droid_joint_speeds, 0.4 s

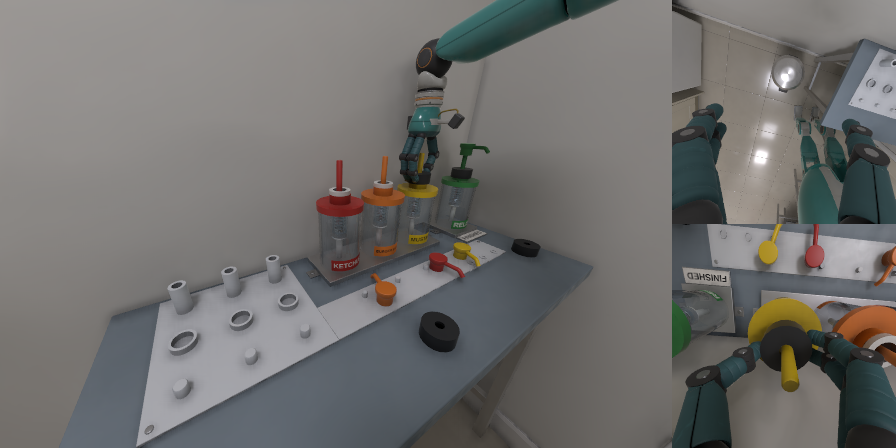R joints 83 94 -89 70 110 -78 -93, 425 -604 184, -3 2 -100, 11 99 2, 44, tips 0 -30 145, 12 32 146, -12 31 146. L joints 116 74 -86 88 -68 97 -52, 490 290 369, 0 0 -100, 0 -100 0, 126, tips 0 75 145, 12 -74 147, -12 -74 147. Torso joints 473. Base. Head -45 24. Camera 173 -65 296, 65 -64 -41, -70 -71 0

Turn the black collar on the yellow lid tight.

[-0.03, 0.02, 0.04, 0.04, 0.00, 0.00, 2.08, 0.77, 0.000, 0.000, 0.000, 0.000, 0.002, 0.002, 0.000, 0.004, 0.000, 0.00, 0.00, 0.00, 0.00, 0.00, 0.00, 0.00, 0.00, 0.000, 0.000, 0.000, 0.000, 0.000, 0.000, 0.000, 0.000, 0.000, 0.000, 0.000, 0.000, 0.000, 0.00, 0.00]
